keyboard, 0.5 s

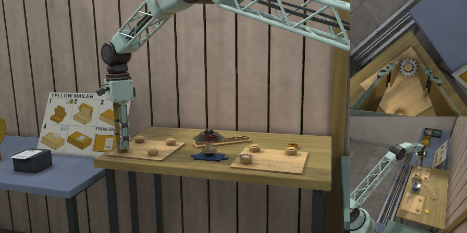R -222 410 1494, 0 100 0, -39 0 92, 57. Base. Camera 463, -1 21 98, 100 4 0

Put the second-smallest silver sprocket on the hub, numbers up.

> d4 r14 x10
